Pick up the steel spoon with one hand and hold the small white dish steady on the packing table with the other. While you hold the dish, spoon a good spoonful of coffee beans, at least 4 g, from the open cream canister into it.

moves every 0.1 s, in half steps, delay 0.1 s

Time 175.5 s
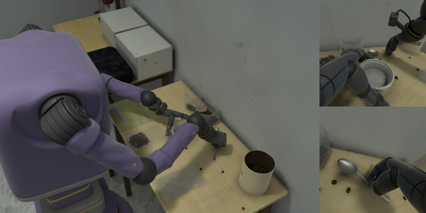C542 R552749470498598519600504492000t518536603i526543604m507543604e480707405 L516747488526569433407500464083t517523597i526396599m507396599e414707538

R496504499 Lt500498502i500504503m500504503
R496500499 Lt500495503
R496494499 Li500505503m500505503
R497480497 Li500505503m500505503
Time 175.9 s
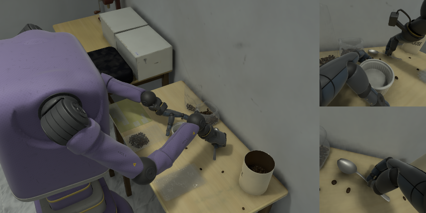C542 R552749470498598519600504492000t518536603i526543604m507543604e480707405 L516747488526569433407500464083t517521598i526399601m507399601e414707538

R501462494 Lt500500501i500505503m500505503
R507444486496498499500e520484489 Lt500504498i500504503m500504503
R511434477491496498500e527476485 Li500505503m500505503
R517426467487494499500e531472484 Li500505502m500505502
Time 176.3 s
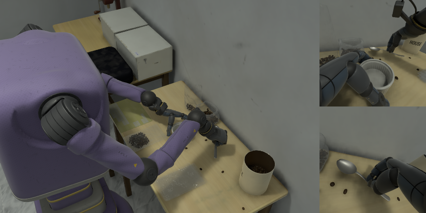C542 R552742468497598517600504493000t518537603i526543604m507543604e482705403 L516747488526569433407500464083t517520600i526405605m507405605e414707538

R519420459485494499500e533468484 Li500506501m500506501
R522418456484494500500 Li500501500m500505500
R524418453484494500500 Li500499500m500505500
R524418453483494498500 Lm500505500
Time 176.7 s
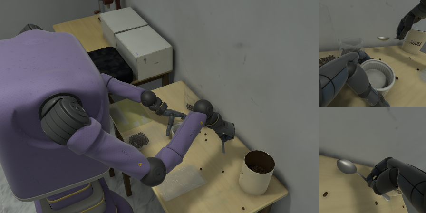C542 R557726459498600506600502497000t518537603i526543604m507543604e488699399 L516747488526569433407500464083t517522598i526410606m507410606e414707538

R524418453483492498500
R525426451482492500500
R526436446479492499500 Lt500500499m500505500
R530450437477492497500 Lt500501499
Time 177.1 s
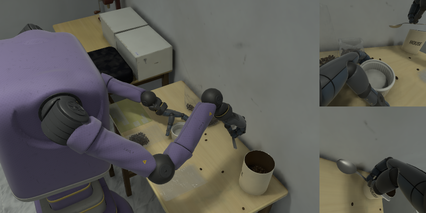C542 R563709448499600493600501502000t518537603i526543604m507543604e495690395 L516747488526569433407500464083t517523597i526410606m507410606e414707538

R535466430475490498500
R538476425473490498500 Lt500495503i500505501m500503501
R539480423473490498500 Lt500482508i500515501m500508501
R539484423471488499500 Lt501470510i500524500m500513501
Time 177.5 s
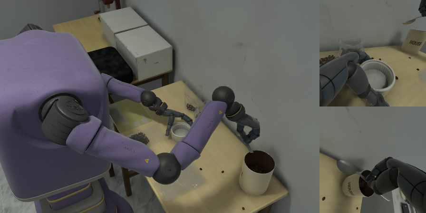C542 R571701432501596474600501509000t518537603i526543604m507543604e499683389 L516747488526569433407500464083t517523597i526411607m507411607e414707538

R536486426473488498500 Lt502470508i500526499m500513501
R533486431475490498500 Lt503474505i500528498m500515500
R527486442479492497500e506476482 Li500529498m500517500
R519488460485494497500 L498498500t501480503i500527499
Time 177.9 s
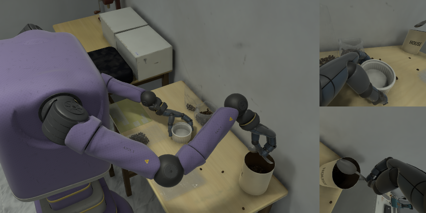C542 R580698415506589454598503518000t518537603i526543604m507543604e500677383 L516747488526569433407500464082t517510604i526412607m507412607e414707538

R511492477491496498500
R502496491496498499500
hold
R496496501
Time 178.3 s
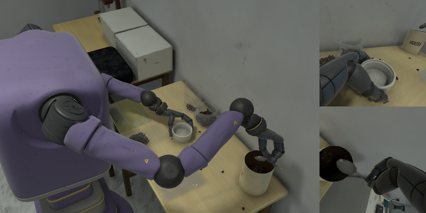C542 R584697409508585448598503521000t518537603i526543604m507543604e501675381 L516747488526569433407500464082t518509604i526412607m507412607e414707538

Lt499482502i500529499m500519501
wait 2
R497496503
hold
R497496503 Lt498484502m500520501
hold
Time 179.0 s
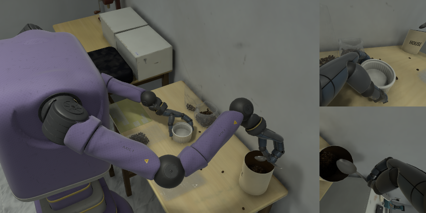C542 R584697409508585448598503520000t518537603i526543604m507543604e501675381 L516747488526569433407500464082t517509604i526411607m507411607e414707538

hold
hold
R497500503496500499500 L498500500
R496506507489500498500 L498502500
R495514514479500497500 Lt499485502i500530499m500521501
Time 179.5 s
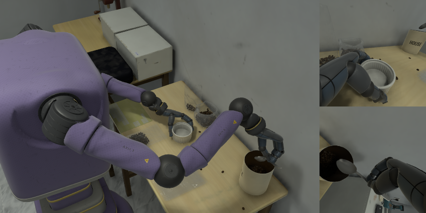C542 R584698409509583446598503520000t518537603i526543604m507543604e501675381 L516747488526569433407501464082t517508604i526411607m507411607e414707538

R495520515472500494500 L498502500500500502500
R494522520468500493500
R492526520463500492500
R494528520463500492500
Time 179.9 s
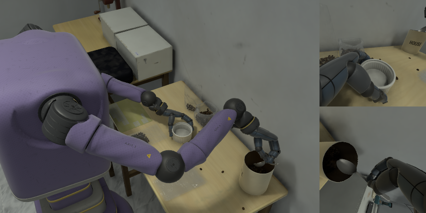C542 R583703413512569428598504520000t518537603i526543604m507543604e501677387 L516747488526569432407501464082t517509604i526411607m507411607e414707538

R494530518468498493500
R493534516471494492500
R495540512476492493500
R494540510482492494500
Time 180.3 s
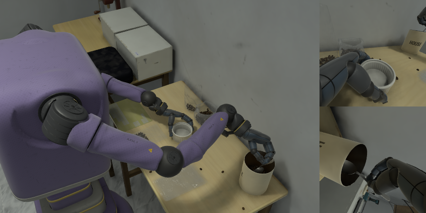C542 R582710416517549415598503521000t518537603i526543604m507543604e500680394 L516747488526569432407501464082t517509604i526411607m507411607e414707538

R494536508489492496500
R496530507500492498500
R497526507508494500500 Lt499486502i500531499m500522501
R496518509515498501500
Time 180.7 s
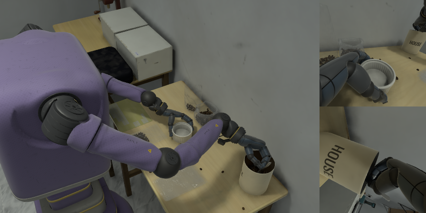C542 R582718418523544413596502527000t518537603i526543604m507543604e499684396 L516747488526569432407501464082t517509604i526411607m507411607e414707538

R496512511519500502500
R496508511521500503500
R496504509521500503500
R495500505523500503500
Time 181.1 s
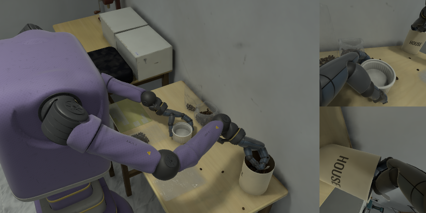C542 R582722420522557421596500527000t518537603i526543604m507543604e498686395 L517747488526569432407501464082t517509604i526412607m507412607e414707538

R497494505523500503500
R500486498524502505500e504490483
R500482490524504505500
R500478484524504507500
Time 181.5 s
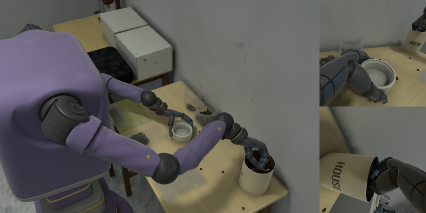C542 R582721420520570432597498526000t518537603i526543604m507543604e498685391 L517747488526569432407501464082t517509604i526412607m507412607e414707538

R500476482527504508500
R501478479527504508500
R501482479525504509500
R502482481525504509500 Lt500485502i500532498
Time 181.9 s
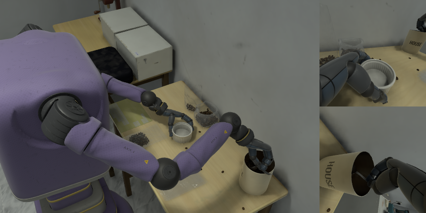C542 R582718417513583446597499523000t518537603i526543604m507543604e498683385 L517747488526569432407501464082t517509604i526412607m507412607e414707538

R502484483526504506500
R502488481526504506500
R500492482526502506500
R498494484528502506500
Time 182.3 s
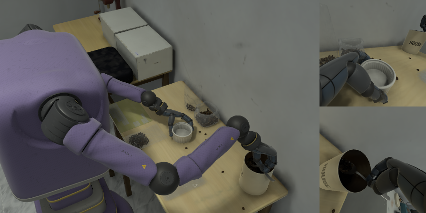C542 R583715413507593464598500520000t518537603i526543604m507543604e497682380 L517747488526569432407501464082t517509604i526412607m507412607e414707538

R499494486528500506500
R501496485528500504500
R501496485528500504500
R499492488528500504500
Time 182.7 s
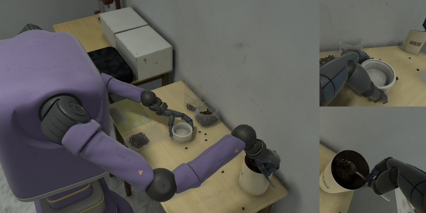C542 R583715410503599485598500520000t518537603i526543604m507543604e495682375 L517747488526569432407501464082t517509604i526412607m507412607e414707538

R499488486526500504500
R499486486528500504500 L496502499
R497486488528500504500
R498488490528500504500
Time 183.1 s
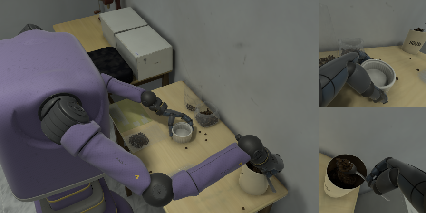C542 R584713408500600506598499519000t518537603i526543604m507543604e493682371 L516747488526569432407501464082t517509604i526412607m507412607e414707538

R495490497525498502500
R486494511519496502500
R476494528513492503500
R462494546507486503500e492508494
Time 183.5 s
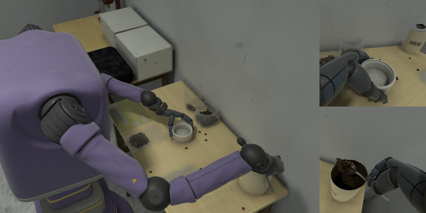C542 R582712409498598522598497521000t518537603i526543604m507543604e492683368 L516747488526569433407501464082t517509604i526412607m507412607e414707538

R453494561502480500500
R450494567500480498500
R449494570498480499500
R448496568498480499500
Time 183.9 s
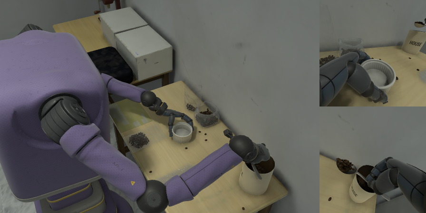C542 R572711422495597523594497535000t518537603i526543604m507543604e490685367 L516747488526569432407501464082t517509604i526412607m507412607e414708538

R448496568498478500500
R448496568498478500500
R450496565500480498500
R453504562500482498500
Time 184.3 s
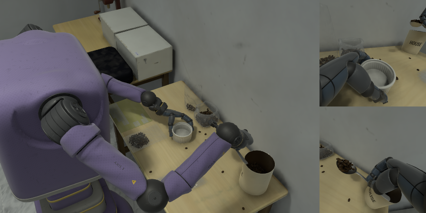C542 R561711437492598520587497550000t518537603i526543604m507543604e489688370 L516747488526569432407501464082t517509604i526412607m507412607e414707538

R458514557498484500500
R463522552498484500500
R464526548500486498500
R464530546500486498500
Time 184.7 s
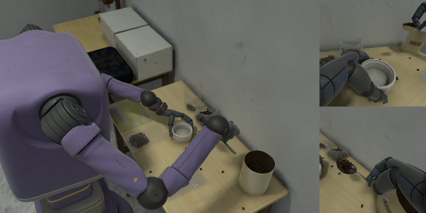C542 R552716449490598518580497560000t518537603i526543604m507543604e489691374 L516747488526569432407501464082t517509604i526412607m507412607e414707538

R464530546500486500500
R464530548500486500500
R464530548500486500500
R464530546498486499500
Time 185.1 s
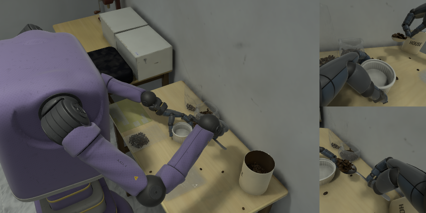C542 R545723459489598516573497568000t518537603i526543604m507543604e487696379 L516747488526569432407501464082t517509604i526412607m507412607e414707538

R465528545498486499500
R467528543500488500500
R468526540500488500500
R476518530500490498500
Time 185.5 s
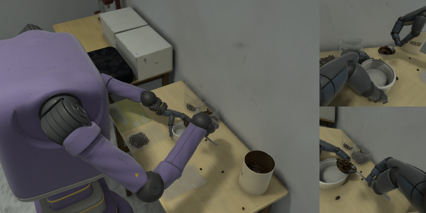C542 R538730469487598514566498575000t518537603i526543604m507543604e486699385 L516747488526569432407501464082t517509604i526412607m507412607e414707538

R486508518
R492502508500498500500
hold
hold
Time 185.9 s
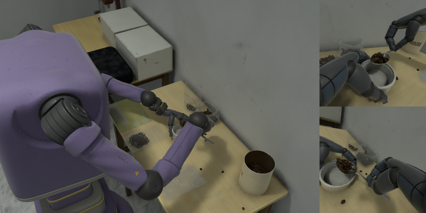C542 R535733473488598513563498578000t518537603i526543604m507543604e485701388 L516747488526569432407501464082t517509604i526412607m507412607e414707538

hold
hold
hold
R500498498
hold
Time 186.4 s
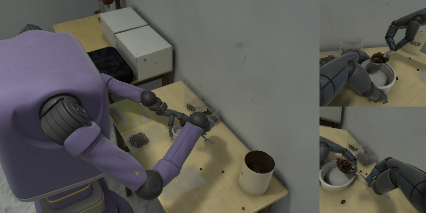C542 R535733473487598513563498578000t518537603i526543604m507543604e485701388 L516747488526569432407501464082t517509604i526412607m507412607e414707538

R500496498
hold
hold
R496496501497500497500
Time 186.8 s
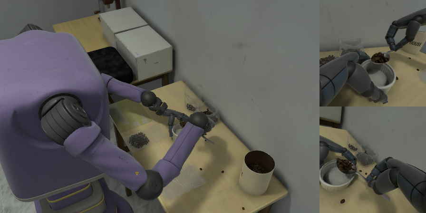C542 R535733472487598513563498578000t518537603i526543604m507543604e485701387 L516747488526569432407501464082t517509604i526412607m507412607e414707538

R494496501492500494500
R491498504487500487500
R487498505483500479500
R487496505480500476500
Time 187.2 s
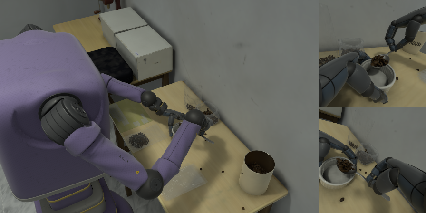C542 R534733473495600506563499578000t518537603i526543604m507543604e485701388 L516747488526569432407501464082t517509604i526412607m507412607e414707538

R487494505478500476500
R485492506478500476500
R485488508478500476500
R486484510478500474500
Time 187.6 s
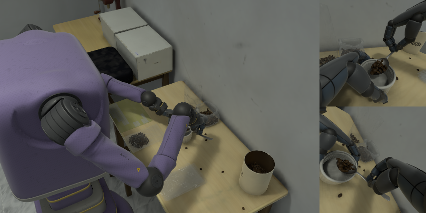C542 R532732473513599489563500578000t518537603i526543604m507543604e485701390 L516747488526569432407501464082t517509604i526412607m507412607e414707538

R488482509478500474500
R486480511478500476500
R486480511478500474500
R484480512478500474500
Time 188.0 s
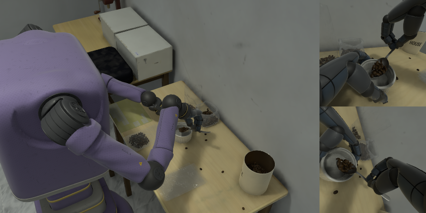C542 R530728475532591473563501578000t518537603i526543604m507543604e486701396 L516747488526569432407501464082t517509604i526412607m507412607e414707538

R484480512478500476500
R485480514478500476500
R482480512478500474500
R481480515478500474500
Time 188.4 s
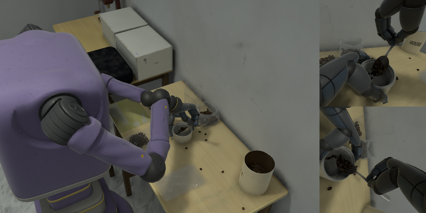C542 R528724478548577458563503577000t518537603i526543604m507543604e487700403 L516747488526569432407501464082t517509604i526412607m507412607e414707538

R483484514478500476500
R483486514478500476500
R481488515478500474500e502490534
R481490515478500476500
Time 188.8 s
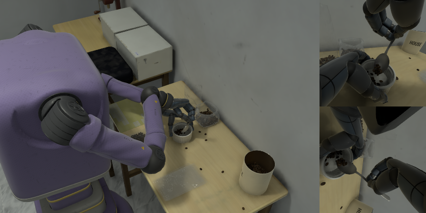C542 R524721480561559446564504577000t518537603i526543604m507543604e487700411 L516747488526569432407501464082t517509604i526412607m507412607e414707538

R482490512480500478500
R486492510486500483500
R491492506491500490500
R495492503495500495500
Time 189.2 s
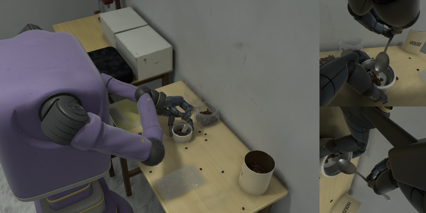C542 R521719483568541440564505576000t518537603i526543604m507543604e487698417 L516747488526569432407501464082t517509604i526412607m507412607e414707538

R498488500
R500476498
R501462494
R512452483504504501500
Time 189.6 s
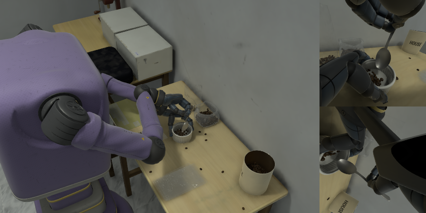C542 R521715483569540439564505576000t518537603i526543604m507543604e487697419 L516747488526569432407501464082t517509604i526412607m507412607e414707538

R528450469507510503500
R544452451507514504500
R555456436510518506500e527478457
R561458428512520507500e525476451
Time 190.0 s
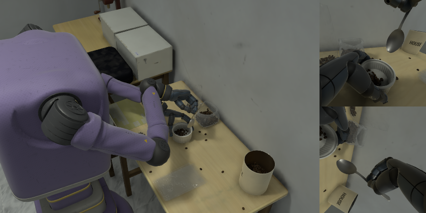C542 R529705475563544436570503571000t518537603i526543604m507543604e491694414 L516747488526569432407501464082t517509604i526412607m507412607e414707538

R563460430514520507500e520478454
R563460430514520505500e519478457
R561460428512520505500
R563462428512520505500
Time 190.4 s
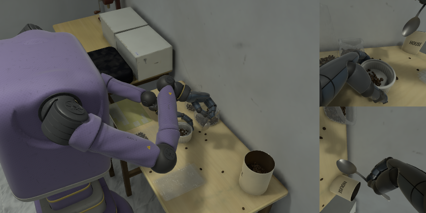C542 R543697459550554432580500559000t518537603i526543604m507543604e496689404 L516747488526569432407501464082t517509604i526412607m507412607e414707538

R563468428512520505500
R565480427512520507500
R566492425514520507500
R566498425514520505500
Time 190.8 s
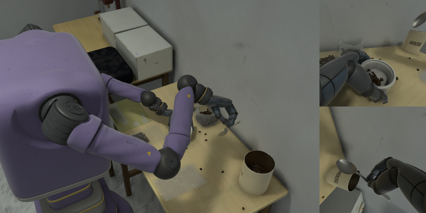C542 R557692442536563431589500546000t518537603i526543604m507543604e498685395 L516747488526569432407501464082t517509604i526412607m507412607e414707538

R564500423512522505500
R565502425512522507500e508480480
R565502425514520505500e508476484
R563500428514520505500
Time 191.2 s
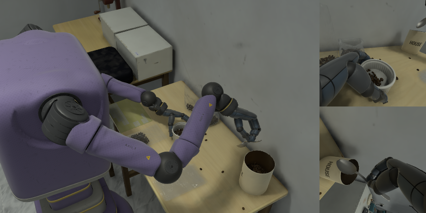C542 R572693426521571433595501531000t518537603i526543604m507543604e500681389 L516747488526569432407501464082t517509604i526412607m507412607e414707538

R556500433512518505500
R540502453507512504500
R522498472504506501500
R507496488502502500500
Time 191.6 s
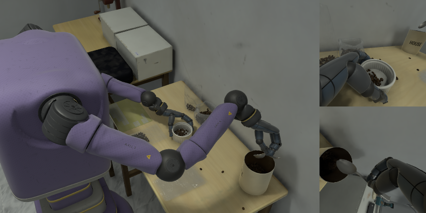C542 R583695413510577437598503520000t518537603i526543604m507543604e501677388 L517747488526569432407501464082t517509604i526412607m507412607e414707538

hold
hold
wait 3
R497496503
hold
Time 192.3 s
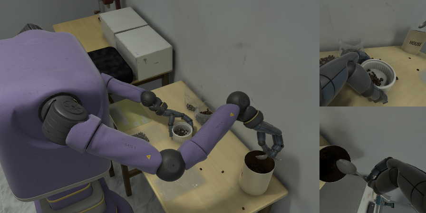C542 R584694412510577437598503519000t518537603i526543604m507543604e501677388 L516747488526569432407501464082t517509604i526412607m507412607e414707538

hold
hold
R497504503496500499500
R495512505489500498500
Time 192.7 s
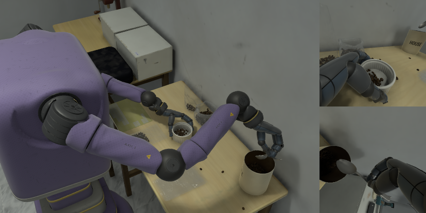C542 R584694412510577437598503519000t518537603i526543604m507543604e501677388 L516747488526569432407501464082t517509604i526412607m507412607e414707538

R494526510480500494500
R493540512471500492500
R491548514467498491500
R491548514465496492500
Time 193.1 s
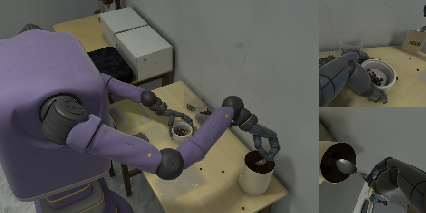C542 R583702414513564424598502519000t518537603i526543604m507543604e501679391 L516747488526569432407501464082t517509604i526412607m507412607e414707538

R493546512470494493500
R493546512474492494500
R494542510482492494500
R496536509488492495500
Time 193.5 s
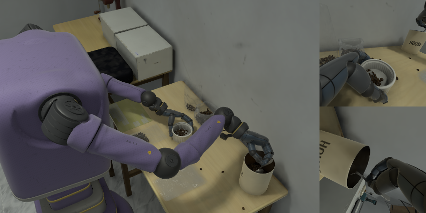C542 R582713417520545413597501523000t518537603i526543604m507543604e499684395 L516747488526569432407501464082t517509604i526412607m507412607e414707538

R496532507497494497500
R496526507508496498500
R496518507515496501500
R496514509519498504500
